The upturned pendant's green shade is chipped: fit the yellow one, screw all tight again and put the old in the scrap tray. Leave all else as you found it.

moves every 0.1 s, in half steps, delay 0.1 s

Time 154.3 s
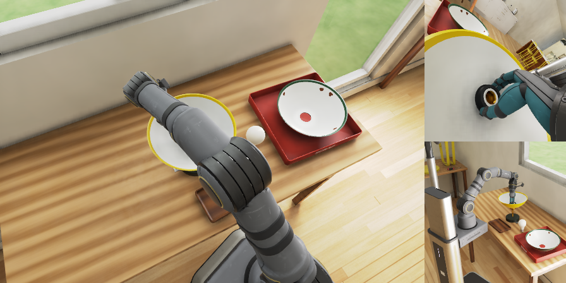C562 R489662337500600501592500462047t513509605i520568605m505570606e508592285

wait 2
Rt501520497i499492499m500487497
Rt500510499i500496500m500494499
R500500500500498500500t500500501i500501500m500501500
R500500500500496500500t500499500
R500500500500492500500t500499500i500502500m500502500
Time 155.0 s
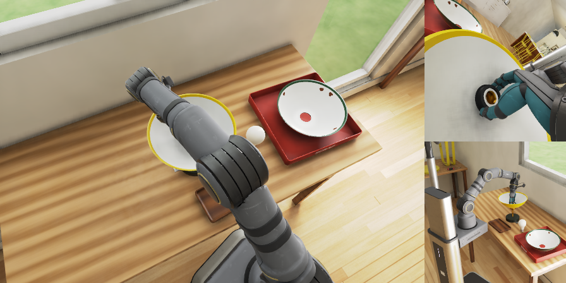C562 R489662337500600500591500459050t513508605i520569606m506570606e508592285

R500500500500480500500t500498500i500502500m500503500
R501498502500460500500t500497500i500503500m500504500
R501498502500424500500t500493500i500508500m500508500
R501498502502390501500i500507500m500505500
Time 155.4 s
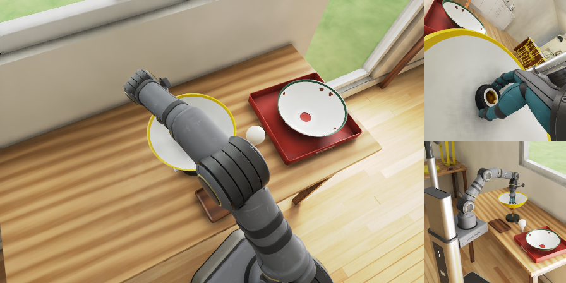C562 R489662337500600500596500472055t513505605i520572606m506574606e509590282

R500498500500368500500e546434436
R501498498500358500500
R500498500500356500500t499500500
R500500500500356500500
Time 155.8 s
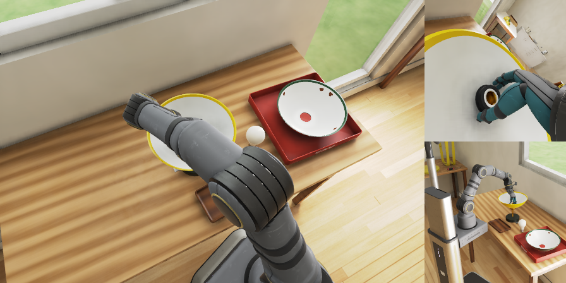C562 R489662337500600500589500545065t513500605i520578606m506578606e517579271

R500500500500356500500
R501500498500360500500
R501498498500374500500
R501498498499390502500
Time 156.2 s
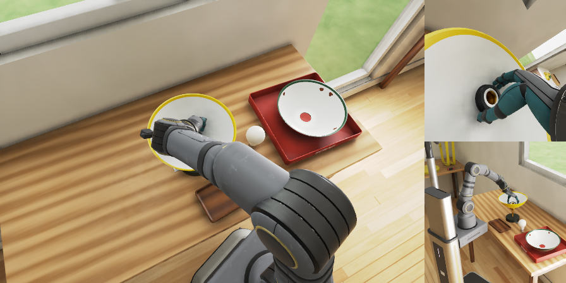C562 R489662337500600499527501596065t512500605i520578606m506578606e529572261

R500498500499404502500
R501498502499418502500
R501498504501432502500
R502498507501442502500
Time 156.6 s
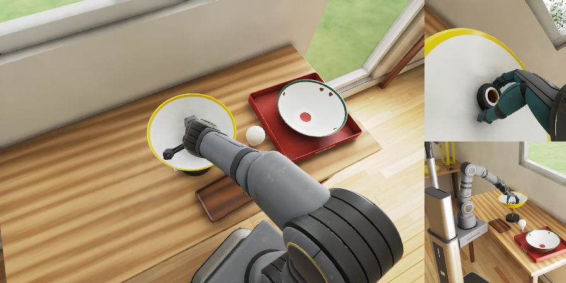C562 R489662336500600499472501596065t512500605i520578606m506578606e533571258

R501500504502446501500
R501500504500446500500
R499500502500436500500e518504526
R497498503500420500500
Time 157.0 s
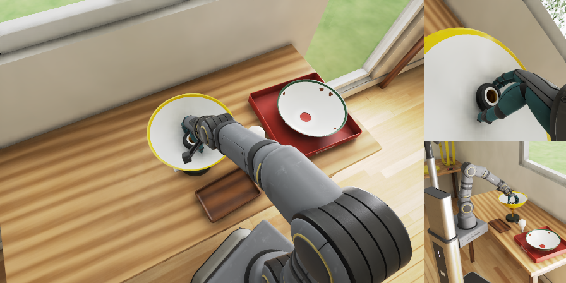C562 R489662337501600499443501582065t512500605i520578606m506578606e535571260

R497498503501406502500
R495496503501388502500
R498498501499374502500
R499498502499362502500e534546606
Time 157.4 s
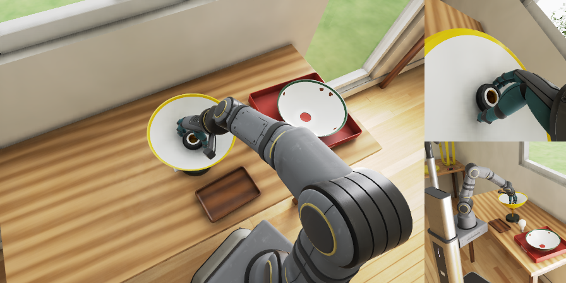C562 R488662337501600500409501540065t512500605i520578606m506578606e539574270

R502500501498356501500
R502500501498354499500
R502502501500354500500
R502504501501356498500
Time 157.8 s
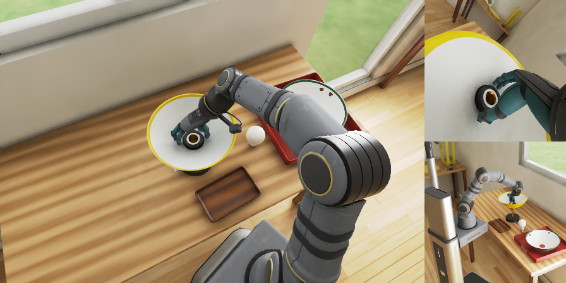C562 R488662337500600500408500460065t512500605i520578606m506578606e542584288

R502504501501356498500
R502502501499370498500
R502502501499392498500
R500502500499428496500
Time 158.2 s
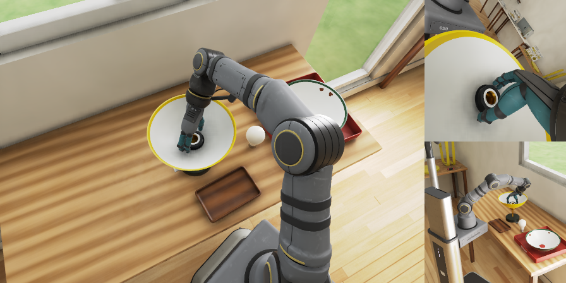C562 R489662337499600500465500406065t512500605i520578606m506578606e535596300

R500502500501460496500
R500500500
hold
hold
